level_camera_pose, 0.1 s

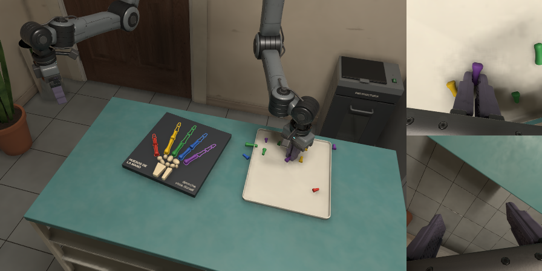R -494 706 897, 0 100 0, 46 0 -89, 94. L 312 874 758, 0 100 0, -63 0 78, 10. Base. Camera 892, 0 72 70, 100 0 0
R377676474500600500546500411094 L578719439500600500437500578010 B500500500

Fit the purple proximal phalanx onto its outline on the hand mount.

L578718439500600500437500578000
